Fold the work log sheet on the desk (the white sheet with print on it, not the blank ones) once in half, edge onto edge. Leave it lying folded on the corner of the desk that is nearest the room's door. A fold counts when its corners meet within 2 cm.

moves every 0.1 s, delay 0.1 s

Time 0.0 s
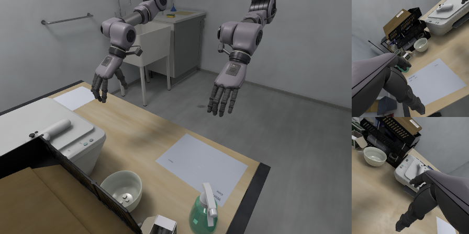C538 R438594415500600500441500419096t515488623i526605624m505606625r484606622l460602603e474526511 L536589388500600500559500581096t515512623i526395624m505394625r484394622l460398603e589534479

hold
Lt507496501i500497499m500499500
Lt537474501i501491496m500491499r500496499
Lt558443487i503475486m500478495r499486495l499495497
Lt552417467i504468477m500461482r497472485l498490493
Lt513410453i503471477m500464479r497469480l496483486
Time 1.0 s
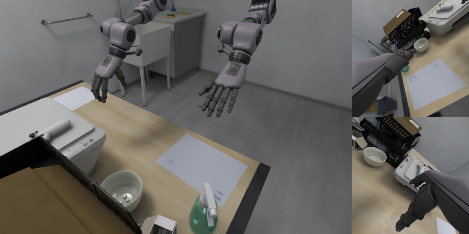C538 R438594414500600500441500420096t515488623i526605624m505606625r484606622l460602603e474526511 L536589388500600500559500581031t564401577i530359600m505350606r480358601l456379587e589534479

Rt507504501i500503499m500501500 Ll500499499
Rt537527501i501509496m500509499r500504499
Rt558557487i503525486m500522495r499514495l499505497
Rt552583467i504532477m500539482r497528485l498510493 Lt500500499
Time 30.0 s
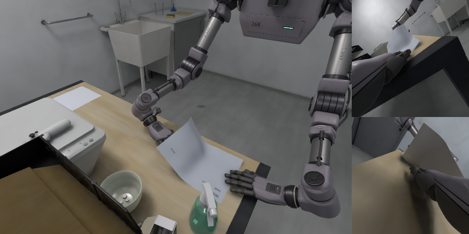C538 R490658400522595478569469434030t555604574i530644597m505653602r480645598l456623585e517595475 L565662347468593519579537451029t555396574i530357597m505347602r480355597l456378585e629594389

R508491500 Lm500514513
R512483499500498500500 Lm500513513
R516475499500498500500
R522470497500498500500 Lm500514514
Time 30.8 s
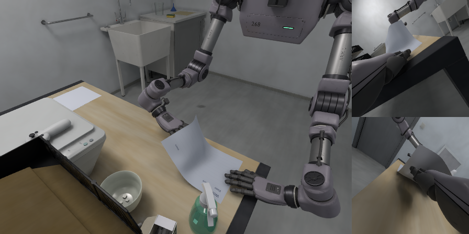C538 R503642397523595479572469438030t555604574i530644597m505653602r480645598l456623585e527600479 L565662347468593519579537451029t555396574i530357597m505347602r480355597l456378585e629594389

R531498477500497500500
R531506478 Li499505505
R530512480
R525516484
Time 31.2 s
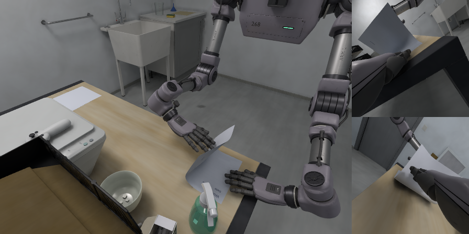C538 R516641388524595480574469440030t555604574i530644597m505653602r480645598l456623585e537600470 L565662347468593519579537451029t555396574i530357597m505347602r480355597l456378585e629594389

R519518488
R514518492
R509517495500500500500
R504511498
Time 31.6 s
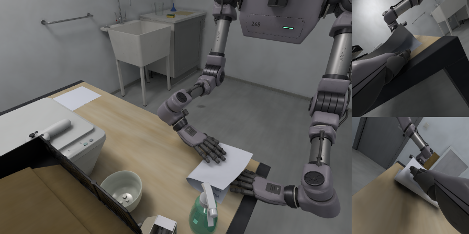C538 R525648382524595480574469440030t555604574i530644597m505653602r480645598l456623585e543600465 L565662347468593519579537451029t555396574i530357597m505347602r480355597l456378585e629594389

L503507502498500495500
R501501501
L503508502
L503508502
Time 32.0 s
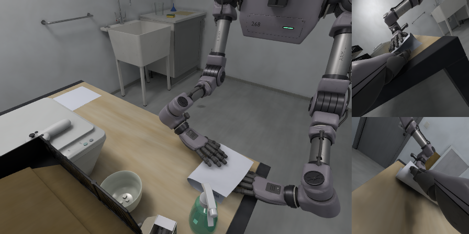C538 R526651381524595480574469440030t555604574i530644597m505653602r480645598l456623585e544599464 L565662347468593519579537451029t555396574i530357597m505347602r480355597l456378585e629594389

Li499505505
hold
hold
hold
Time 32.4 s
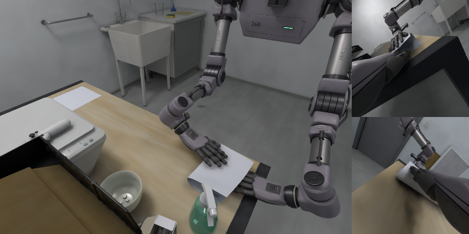C538 R526651381524595480574469440030t555604574i530644597m505653602r480645598l456623585e544599464 L565662347468593519579537451029t555396574i530357597m505347602r480355597l456378585e629594389

hold
R500496501 Li499504505
R500492501 Lm500513513
R500489501
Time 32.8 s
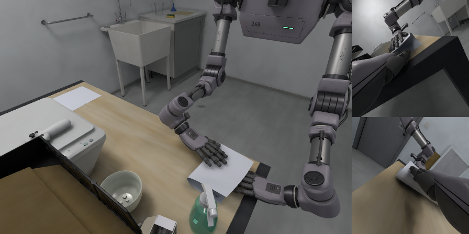C538 R526650381524595480574469440030t555604574i530644597m505653602r480645598l456623585e544600464 L565662347468593519579537451029t555396574i530357597m505347602r480355597l456378585e629594389

R500489501
R499488502 Li499505505m500514514
R499488503 Li499505505
R497487503
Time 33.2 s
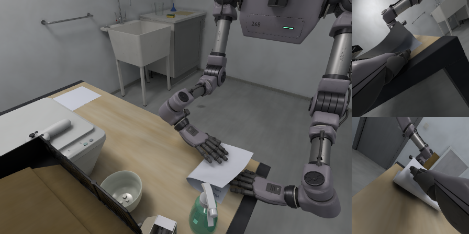C538 R526646382524595480574469440030t555604574i530644597m505653602r480645598l456623585e544600465 L565662347468593519579537451030t555396574i530357597m505346602r480355597l456378585e629594389

R496486503 Lm500513513
R496485504 Lm500512512
R496485504
R497491503
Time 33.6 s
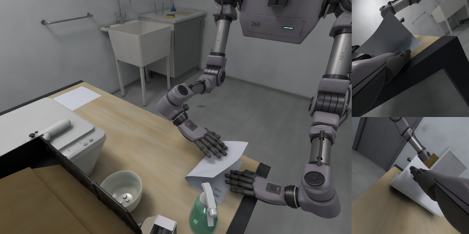C538 R524640383524595480574469440030t555604574i530644597m505653602r480645598l456623585e544600465 L565662347468593519579537451030t555396574i530357597m505346602r480355597l456378585e629594389

hold
Lm500512512
hold
hold
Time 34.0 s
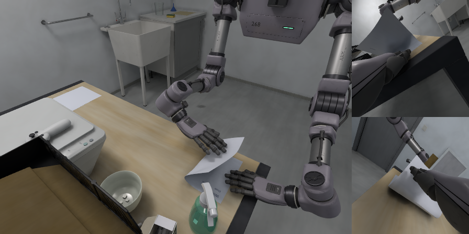C538 R523637383524595480574469440030t555604574i530644597m505653602r480645598l456623585e543600466 L565662347468593519579537451030t555396574i530357597m505346602r480355597l456378585e629594389

Lm500512511
hold
Li499505505m500513512
Lm500514512
R501501501 Lm500514513
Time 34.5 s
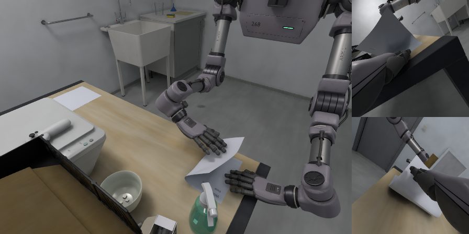C538 R523637383524595480574469440030t555604574i530644597m505653602r480645598l456623585e543600466 L565662347468593519579537451030t555396574i530357597m505346601r480355597l456378585e629594389

R502506503
R503511504 Lm500515513
R503514505 Lm500515514
R503515505
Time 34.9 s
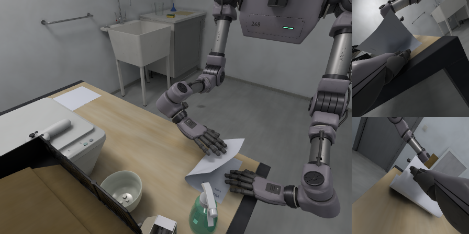C538 R524639384524595480574469440030t555604574i530644597m505653602r480645598l456623585e544600466 L565662347468593519579537451029t555396574i530357597m505347601r480355597l456378585e629594389

R503516505 Li499504505m500514513
R503515505 Lm500515514
R502515504
R502515504
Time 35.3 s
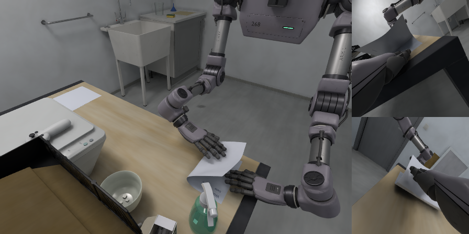C538 R525645385524595480574469440030t555604574i530644597m505653602r480645598l456623585e544601468 L565662347468593519579537451029t555396574i530357597m505347601r480355597l456378585e629594389

R501511503
Lm500515515
hold
hold
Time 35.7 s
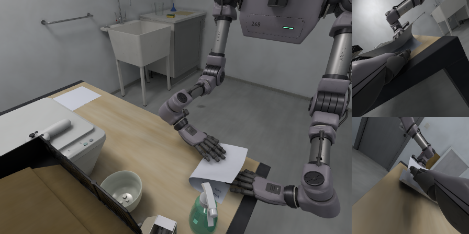C538 R525650386524595480574469440030t555604574i530644597m505653602r480645598l456623585e544601469 L565662347468593519579537451029t555396574i530357597m505346602r480355597l456378585e629594389

Lm500515514
Lm500514514
R496502502 Lm500514513
R491504503
R488506503 Lm500515514
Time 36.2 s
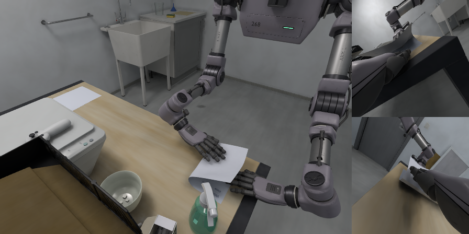C538 R525650386524595480574469440030t555604574i530644597m505653602r480645598l456623585e544601469 L565662347468593519579537451030t555396574i530357597m505346602r480355597l456378585e629594389

R490507502 Lm500515513
R491510502
R492510502 Li499504505
R494507502 Li499504505
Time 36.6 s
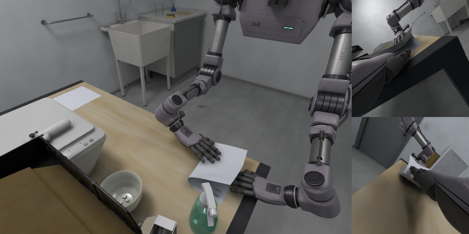C538 R520653387524595480574469440030t555604574i530644597m505653602r480645598l456623585e539600468 L565662347468593519579537451029t555396574i530357597m505347602r480355597l456378585e629594389

Lm500515514
hold
Li499504504
Li499504504
hold
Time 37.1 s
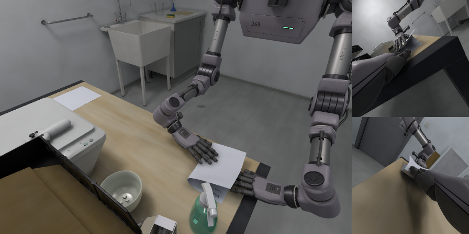C538 R519655387524595480574469440030t555604574i530644597m505653602r480645598l456623585e538600468 L565662347468593519579537451029t555396574i530357597m505347602r480355597l456378585e629594389

Li499505504
R499502500501500499500
R496505499502499499500
R494507499502499499500 Li499504505
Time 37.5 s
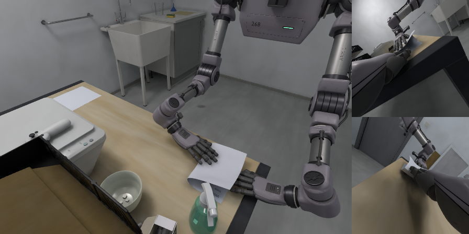C538 R518655387525595481574469440030t555604574i530644597m505653602r480645598l456623585e537600468 L565662347468593519579537451029t555396574i530357597m505347602r480355597l456378585e629594389

R494508499 Li499504505m500515515
R495508500501500499500 Li499504505
R496508500501499499500 Li499504505
R497508500501499499500 Li499504505m500515514
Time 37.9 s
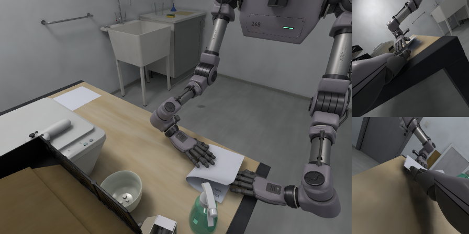C538 R516658386526595483574469440030t556604574i530644597m505653602r480645598l456623585e534598465 L565662347468593519579537451029t555396574i530357597m505346602r480355597l456378585e629594389

R499508500502500499500 Li499504505m500514513
R499506501
R500505501i500499501
Ri500498502 Lm500515514
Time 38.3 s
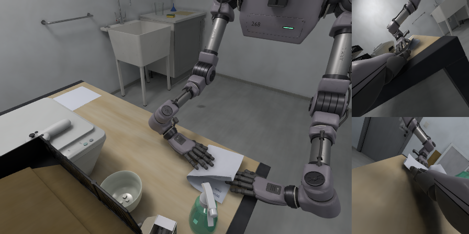C538 R515660386528595484574468441031t555604574i530645596m505655600r480646596l456623585e531596463 L565662347468593519579537451030t555396574i530357597m505346602r480355598l456378585e629594389

hold
Rm500498503r500498502
Ri500498503 Li499504504
Ri500497503m500497503
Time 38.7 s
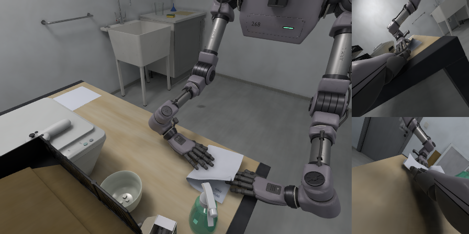C538 R515661386528595484574468441031t555604574i530644596m505655600r480646596l456623585e531596462 L565662347468593519579537451029t555396574i530357597m505346602r480355598l456378585e629594389

Rr500497502
Rm500497503 Li499504504
Rm500497504r500497502 Li499504504
Rm500497504r500498503 Li499504504
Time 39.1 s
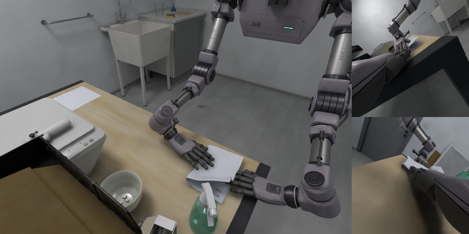C538 R516660386528595484574468441030t555604574i530643597m505654601r480645596l456623585e531596462 L565662347468593519579537451029t555396574i530357597m505346602r480355598l456378585e629594389

Rm500496504r500497504 Li499504504
Li499504504
Rm500496504 Li499504504
Rr500498503
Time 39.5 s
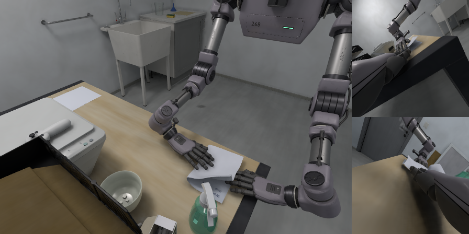C538 R515660386528595484574468441029t555604574i530643597m505654601r480645597l456623585e531596462 L565662347468593519579537451029t555396574i530357597m505346602r480355598l456378585e629594389

hold
hold
Ri500499502m500496505 Lm500516513
hold
R500497502501501502500
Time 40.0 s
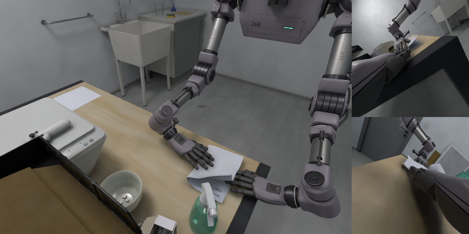C538 R515660386528594483574468441030t555604574i530643597m505654601r480645597l456623585e531596462 L565662347468593519579537451029t555396574i530357597m505347602r480355598l456378585e629594389

R501489501500501503500
R501479500499501503500 Li499503505m500514513
R500470500498501502500i500501499m500501499r500501499
R498461501i500501498m500503497r500502498
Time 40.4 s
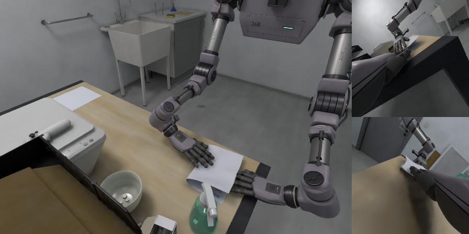C538 R515656386525595482574469441027t555604574i530642599m505650606r480643600l456623585e533598465 L565662347468593519579537451029t555396574i530357597m505347601r480355598l456378585e629594389

R496456502500501501500 Lm500514514
R490451504500501500500m500502498 Li499504504
R485449507500501500500 Li499504504m500515515
R480451511500501500500m500500499 Li499504503m500516515
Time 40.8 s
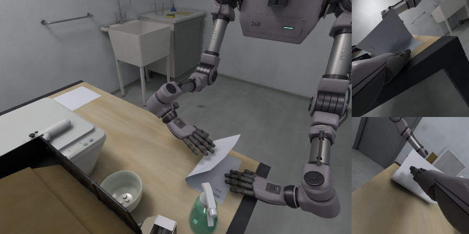C538 R513638386524595480574469440029t555604574i530643597m505653602r480645598l456623585e534599468 L565662347468593519579537451030t555396574i530356597m505347602r480355597l456378585e629594389

R477456513 Li499504504
R473465517501501499500 Li499504503
R470474521 Li499504503
R470486523500502499500 Li499504502m500515513
